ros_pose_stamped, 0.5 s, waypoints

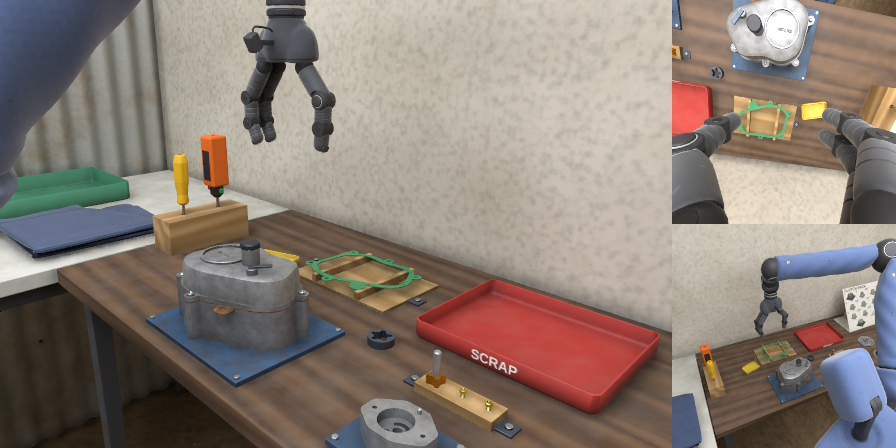R 702 -143 1094, 0 -1 -100, 6 100 -1, 107, tips 0 -69 177, 15 60 178, -15 60 178. Camera 17 -756 1238, 76 57 -31, 60 -80 0
pose: {position: {x: 0.7024, y: -0.1435, z: 1.0937}, orientation: {x: -0.028, y: -1.000, z: 0.003, w: 0.002}}
gripper: {position: 0.1066}
thumb: {thumb_x: 0.0000, thumb_y: -0.0692, thumb_z: 0.1767}
index: {index_x: 0.0152, index_y: 0.0599, index_z: 0.1780}
middle: {middle_x: -0.0152, middle_y: 0.0599, middle_z: 0.1780}

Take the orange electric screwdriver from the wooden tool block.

pose: {position: {x: 0.7365, y: -0.0259, z: 1.0964}, orientation: {x: -0.048, y: -0.999, z: 0.001, w: 0.001}}
gripper: {position: 0.0744}
thumb: {thumb_x: 0.0000, thumb_y: -0.0522, thumb_z: 0.1767}
index: {index_x: 0.0152, index_y: 0.0441, index_z: 0.1780}
middle: {middle_x: -0.0152, middle_y: 0.0441, middle_z: 0.1780}
